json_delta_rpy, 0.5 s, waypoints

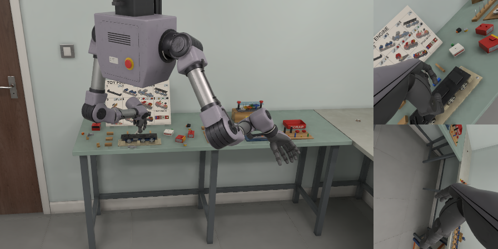R 321 -551 192, -23 -61 -76, 95 2 -30, 96, tips 15 -12 123, 26 105 124, 5 106 125, -16 106 122, -40 102 103. L 342 320 74, -1 0 -100, -86 -51 1, 13, tips 16 -25 109, 22 -61 110, 5 -44 75, -11 -40 66, -27 -38 59. Base. Camera -1027 -1048 934, 73 56 -39, 61 -79 2

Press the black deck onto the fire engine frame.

{"left": {"grip": 0.01, "thumb": {"thumb_x": 0.0, "thumb_y": -8.1, "thumb_z": 0.1}, "index": {"index_x": -0.4, "index_y": 9.6, "index_z": 0.1}, "middle": {"middle_x": 0.0, "middle_y": 0.4, "middle_z": 0.4}, "ring": {"ring_x": 0.0, "ring_y": 0.0, "ring_z": 0.1}, "little": {"little_x": 0.0, "little_y": 0.0, "little_z": 0.1}}, "base": {"forward": 0.1, "left": 0.0, "turn_left": 0.0}}
